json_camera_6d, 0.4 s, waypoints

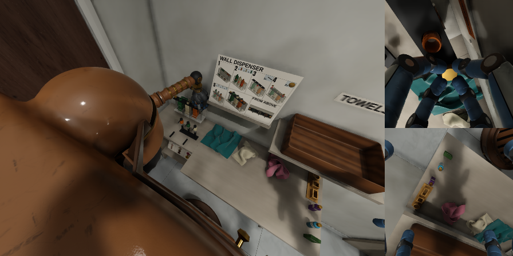R 642 347 336, 0 60 80, -70 -57 42, 195, tips 0 -110 179, 109 0 179, 0 109 179, -109 0 179. L 77 -171 1062, 19 56 81, 20 -83 53, 20, tips 0 20 178, 19 1 176, -1 -19 176, -21 0 178. Base. Head 45 53. Camera 946, 0 -60 -80
{"right": {"position": [0.642, 0.347, 0.336], "rotation": [-0.710, 0.565, -0.420, -0.704, -0.570, 0.424], "gripper": 0.195, "thumb": [0.000, -0.110, 0.179], "index": [0.109, 0.000, 0.179], "middle": [0.000, 0.109, 0.179], "ring": [-0.109, 0.000, 0.179]}, "left": {"position": [0.077, -0.171, 1.062], "rotation": [-0.963, -0.060, 0.265, 0.196, -0.828, 0.526], "gripper": 0.020, "thumb": [0.000, 0.020, 0.178], "index": [0.019, 0.001, 0.176], "middle": [-0.001, -0.019, 0.176], "ring": [-0.021, 0.000, 0.178]}, "base": [0.000, 0.000, 0.000], "head": [0.790, 0.930]}

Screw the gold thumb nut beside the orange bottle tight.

{"right": {"position": [0.642, 0.347, 0.336], "rotation": [-0.710, 0.566, -0.419, -0.704, -0.569, 0.424], "gripper": 0.195, "thumb": [0.000, -0.110, 0.179], "index": [0.109, 0.000, 0.179], "middle": [0.000, 0.109, 0.179], "ring": [-0.109, 0.000, 0.179]}, "left": {"position": [0.078, -0.171, 1.062], "rotation": [-0.907, -0.210, 0.365, 0.372, -0.806, 0.461], "gripper": 0.005, "thumb": [0.000, 0.011, 0.172], "index": [0.007, 0.003, 0.171], "middle": [0.002, -0.007, 0.171], "ring": [-0.004, -0.002, 0.168]}, "base": [0.000, 0.000, 0.000], "head": [0.789, 0.930]}
